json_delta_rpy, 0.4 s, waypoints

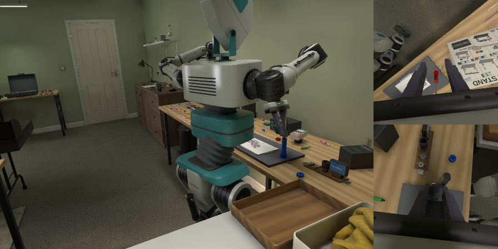R 389 -112 141, -12 -46 -88, -97 25 0, 31. L 370 401 336, 0 0 -100, 69 72 0, 45. Base. Camera -702 -735 576, 57 77 -29, 79 -61 -7

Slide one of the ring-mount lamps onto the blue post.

{"right": {"position": {"x": 0.1, "y": 0.3, "z": -10.0}, "rotation": {"roll": 0.1, "pitch": -0.1, "yaw": 0.1}, "grip": 0.00}, "left": {"position": {"x": -0.1, "y": 0.1, "z": 0.0}}}
